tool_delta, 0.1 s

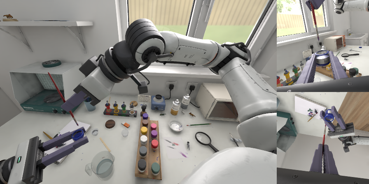R -193 189 217, -79 61 3, -4 0 -100, 5. L -197 330 213, 82 0 57, 57 0 -82, 36. Base. Head -35 34. Camera 582, 0 56 83, 100 0 0

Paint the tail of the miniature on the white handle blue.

R496458489511516514495 L500500500500500500465 B500500500
